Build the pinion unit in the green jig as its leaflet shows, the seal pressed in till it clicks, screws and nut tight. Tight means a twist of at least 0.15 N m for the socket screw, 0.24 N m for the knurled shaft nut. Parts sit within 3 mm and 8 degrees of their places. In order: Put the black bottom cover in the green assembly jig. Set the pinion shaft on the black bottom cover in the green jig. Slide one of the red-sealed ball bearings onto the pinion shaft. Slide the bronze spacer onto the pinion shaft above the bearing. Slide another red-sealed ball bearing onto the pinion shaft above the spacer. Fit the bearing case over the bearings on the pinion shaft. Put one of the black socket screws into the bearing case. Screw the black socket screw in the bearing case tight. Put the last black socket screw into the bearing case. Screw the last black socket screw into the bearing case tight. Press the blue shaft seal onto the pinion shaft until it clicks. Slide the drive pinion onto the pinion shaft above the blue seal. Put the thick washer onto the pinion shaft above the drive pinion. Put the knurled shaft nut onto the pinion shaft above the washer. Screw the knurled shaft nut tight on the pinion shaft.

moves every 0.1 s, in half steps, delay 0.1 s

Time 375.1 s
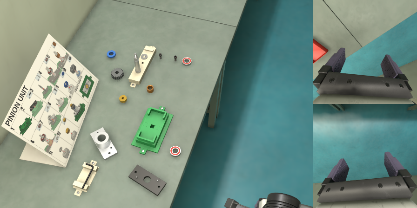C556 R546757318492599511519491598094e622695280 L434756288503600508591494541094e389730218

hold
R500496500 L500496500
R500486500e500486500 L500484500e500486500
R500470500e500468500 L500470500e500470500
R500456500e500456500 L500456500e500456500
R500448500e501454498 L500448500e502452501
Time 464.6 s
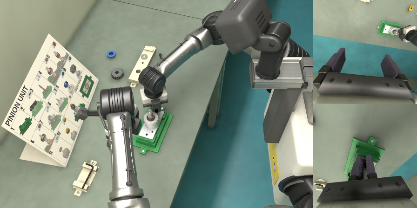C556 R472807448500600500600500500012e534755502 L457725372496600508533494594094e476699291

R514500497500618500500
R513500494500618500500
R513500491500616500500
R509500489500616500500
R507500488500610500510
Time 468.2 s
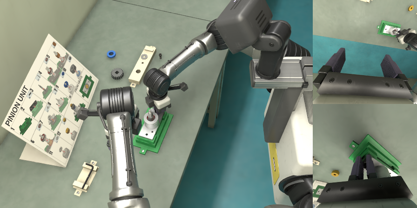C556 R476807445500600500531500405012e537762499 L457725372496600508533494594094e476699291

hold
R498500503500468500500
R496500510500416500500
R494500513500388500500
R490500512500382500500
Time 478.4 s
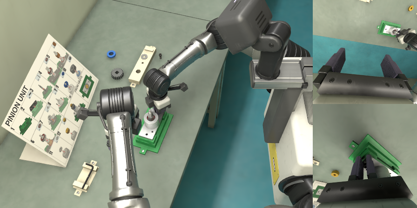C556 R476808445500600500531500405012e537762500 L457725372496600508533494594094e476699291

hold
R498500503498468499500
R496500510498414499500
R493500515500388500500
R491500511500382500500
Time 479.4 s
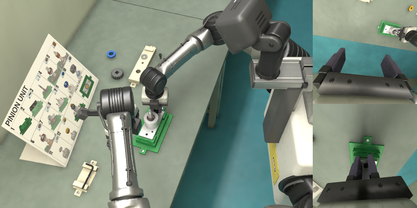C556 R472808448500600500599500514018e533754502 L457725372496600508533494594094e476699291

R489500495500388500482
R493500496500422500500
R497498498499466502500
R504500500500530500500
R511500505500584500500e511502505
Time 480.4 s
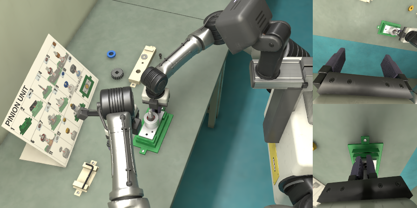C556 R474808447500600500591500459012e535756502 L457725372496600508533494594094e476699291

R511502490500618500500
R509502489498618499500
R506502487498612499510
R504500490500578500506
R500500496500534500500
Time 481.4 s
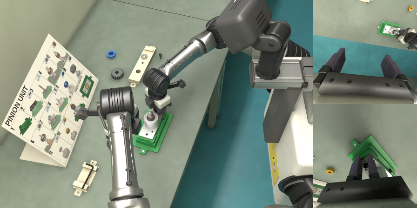C556 R475808447500600500576500435018e536758501 L457725372496600508533494594094e476699291

R487500506500382500500
R486498503500382500500
R486498500500382500500
R485500498500382500500
R487500494500388500482
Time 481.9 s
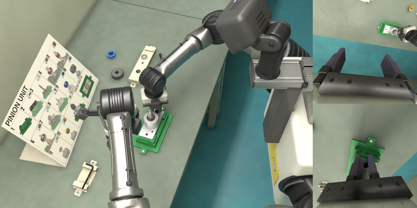C556 R471808447500600500594500535018e532753502 L457725372496600508533494594094e476699291

R492500495500422500500
R497500498500458500500
R500500500500484500500
hold
R500500500
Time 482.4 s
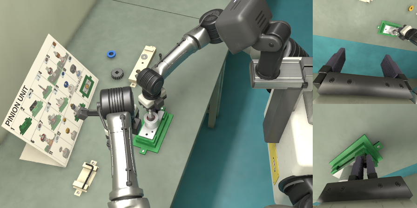C556 R470808447500600500574500567012e530752501 L457725372496600508533494594094e476699291

hold
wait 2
R505500503500548500500
R510500506500594500500e514506504
R514500504500616500500e516508505
R515500502500618500500
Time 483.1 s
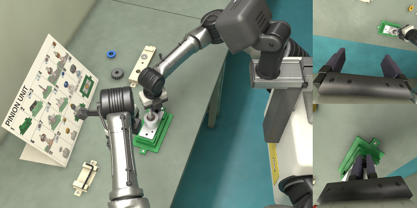C556 R472808448500600500598500521012e532753502 L457725372496600508533494594094e476699291

R514500500500618500500
R514500497500616500500
R513500494500618500500
R511500490500618500500
R509500489500618500500
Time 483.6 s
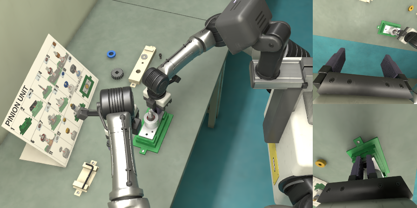C556 R475808446500600500566500425012e536759501 L457725372496600508533494594094e476699291

R507500488500612500510
R504500490500578500506
hold
R498500503498468499500
R496500510498414499500
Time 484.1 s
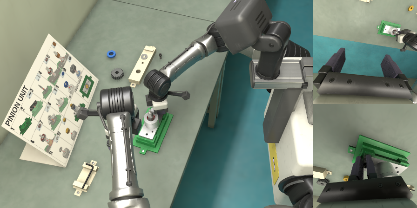C556 R476808445500600500525500403018e537762499 L457725372496600508533494594094e476699291

R494498513500388500500
R491500511500382500500
R487500509500382500500
R487500506500382500500
R488500504500382500500
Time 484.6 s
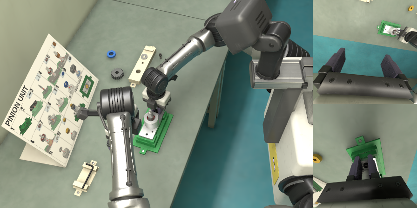C556 R473808447500600500596500472018e534756502 L457725372496600508533494594094e476699291

R486500500500382500500
R485500498499382502500
R487500494499388502482
R492500497500422500500
hold
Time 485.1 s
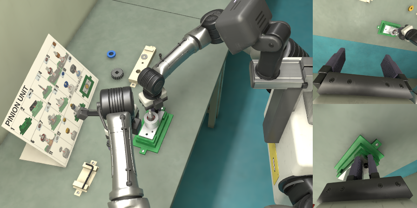C556 R470808447500600500578500562018e531753501 L457725372496600508533494594094e476699291

R503500502500532500500e503496502
R510500504500584500500
R514500504500612500500
R516500501500618500500
R515500498500618500500
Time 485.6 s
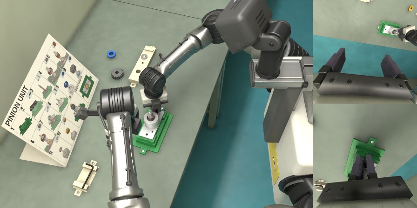C556 R472808448500600500600500500012e534754502 L457725372496600508533494594094e476699291

R515500495500618500500
R513500491500618500500
R511500490500618500500
R507500488498618499500
R506500487498612499510
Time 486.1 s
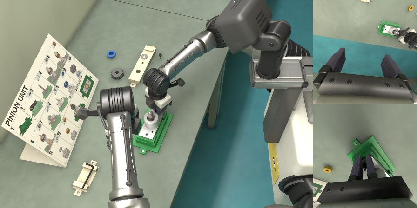C556 R476808446500600500549500413012e537760500 L457725372496600508533494594094e476699291

R502500489500578500506
R500500496500534500500
R498500503500468500500
R496500510498414499500
R493500515500388500500
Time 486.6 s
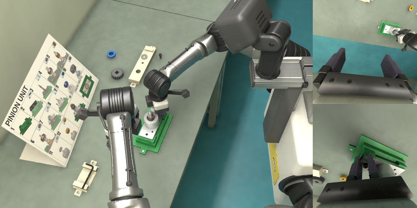C556 R476808445500600500543500410018e537761500 L457725372496600508533494594094e476699291

R490500512500382500500
R489500507500382500500
R487500506500382500500
R488500504500382500500
R485498502500382500500
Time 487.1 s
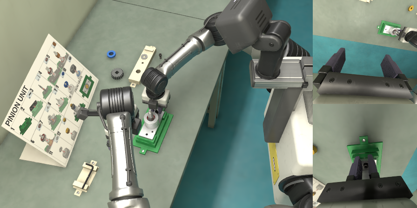C556 R473808448500600500600500493018e534755502 L457725372496600508533494594094e476699291

R485498498500382500500
R487500494500388500482
R492500495500422500500
R497500498
R505500503500530500500
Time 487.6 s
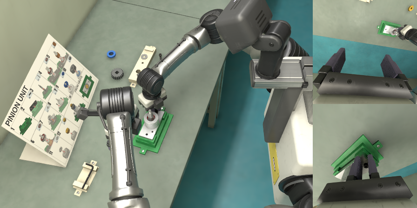C556 R470808447500600500577500564013e530752501 L457725372496600508533494594094e476699291

R511500505500584500500e511504505
R514500504500614500500e516508505
R515500502500618500500e517512503
R515500498500618500500
R515500495500618500500
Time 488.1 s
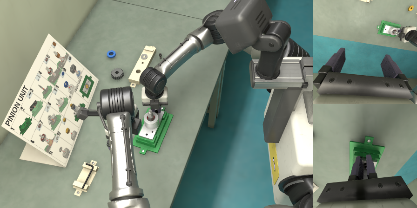C556 R473808448500600500598500479012e534755502 L457725372496600508533494594094e476699291

R513500494500618500500
R511500490500618500500
R509500489500618500500
R506500487500610500510
R504500490500578500506
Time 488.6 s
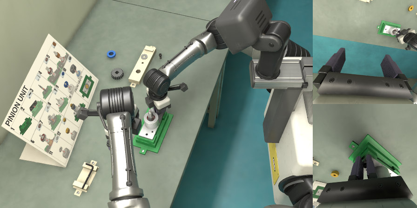C556 R476808445500600500531500405012e537761500 L457725372496600508533494594094e476699291

hold
R498500503500468500500
R496500510500414500500
R491500514500388500500
R490500512498382499500
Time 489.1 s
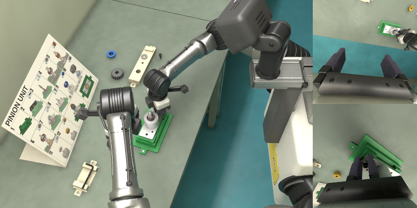C556 R475808446500600500561500421018e536759501 L457725372496600508533494594094e476699291

R489500510498382499500
R489500507500382500500
R486500503500382500500
R484500499500382500500
R486500496500382500500
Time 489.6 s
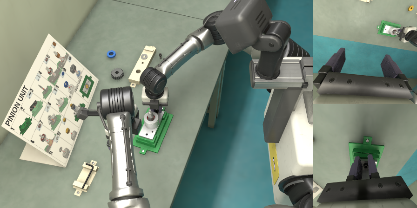C556 R472808448500600500599500514018e533754502 L457725372496600508533494594094e476699291

R489500495499388502482
R492500497499420502500
R496498500500458500500
R498500499500484500500
hold
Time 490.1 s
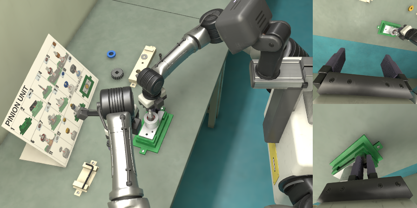C556 R470808447500600500574500567012e530752501 L457725372496600508533494594094e476699291

hold
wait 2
R506500502500548500500e503498502
R511500505500594500500
R514500504500616500500
R513500501500618500500
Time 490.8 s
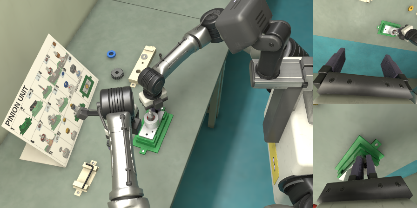C556 R471808448500600500595500531012e533753502 L457725372496600508533494594094e476699291

R515500498501618498500
R514500497501618498500
R511500493500618500500
R511500490500620500500
R507500488498620499500
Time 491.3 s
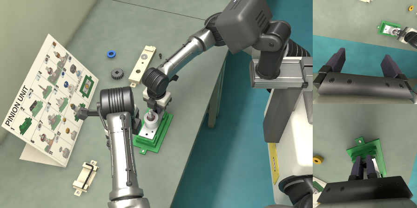C556 R475808447499600500575501433012e536758501 L457725372496600508533494594094e476699291

R505500489498614499510
R503500492500578500505
R502500497500534500500
R500500504500472500500
R496500510500422500500
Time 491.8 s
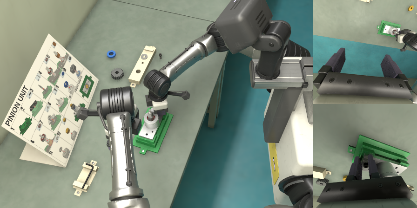C556 R476808445500600500518500402018e537762499 L457725372496600508533494594094e476699291

R493500512500394500500
R491500511500390500500
R490500508500388500500
R489500507500388500500
R488500504500388500500
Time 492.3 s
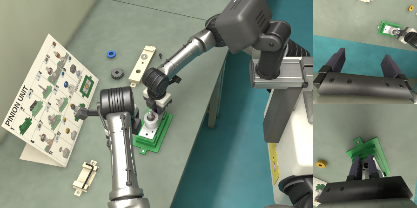C556 R474808447500600500590500457018e535756502 L457725372496600508533494594094e476699291

R487500501500396500482
R491500499500426500500
hold
R504500500500532500500
R512500500500588500500e511506502
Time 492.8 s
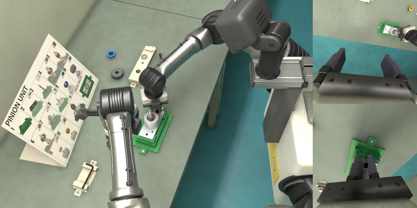C556 R472808448500600500599500515013e533754502 L457725372496600508533494594094e476699291

R514500497500616500500
R513500494500622500500
R513500491500622500500
R509500489500620500500
R506500490501600498500
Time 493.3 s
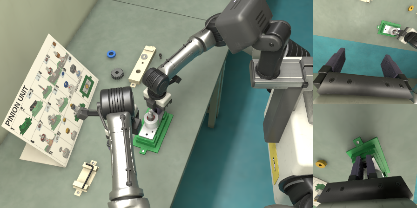C556 R475808446500600500565500424013e536759501 L457725372496600508533494594094e476699291

R504500493500572500500
R502500497498538499500
hold
hold
hold
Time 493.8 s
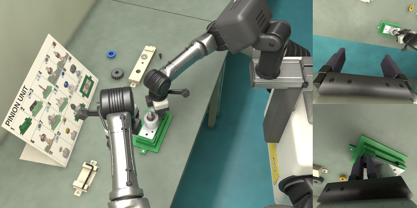C556 R476808445500600500526500404012e537761500 L457725372496600508533494594094e476699291

R500500500500500500510
R500500500500500500506
hold
hold
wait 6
R501492503504494498500
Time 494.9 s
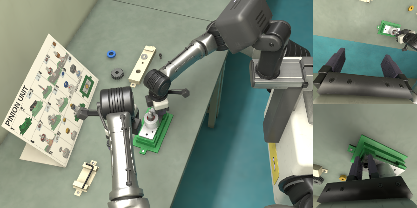C556 R476808445500600500526500404018e537761500 L457725372496600508533494594094e476699291

R500484507508488498512
R501476522515476495500
R502474539520466494500
R501476562527456491500
R500484578530452490500
